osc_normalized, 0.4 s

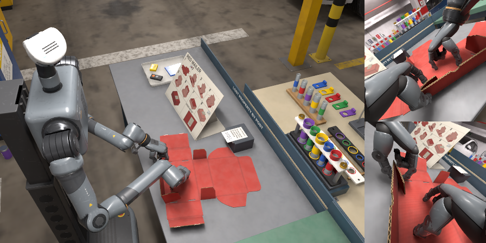R 473 -93 18, -14 10 -99, 67 75 -2, 45, tips 17 4 124, 27 87 125, 6 44 75, -13 40 67. L 412 12 47, 6 -14 -99, -99 10 -7, 4, tips 17 -31 121, 25 -59 121, 6 -44 72, -13 -40 63. Base. Camera 327 -996 1353, 13 69 -71, 98 -19 0

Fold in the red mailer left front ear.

[0.000, 0.000, 0.000, 0.000, 0.000, 0.000, 0.45, -0.004, 0.104, 0.000, -0.013, -0.145, -0.004, 0.000, 0.000, -0.019, 0.000, -0.001, -0.016, -0.013, -0.044, 0.000, 0.000, 0.000, 0.000, 1.00, -0.002, -0.070, -0.021, -0.011, 0.046, -0.010, 0.000, -0.001, -0.016, 0.000, 0.000, -0.017, 0.000, 0.000, 0.002]
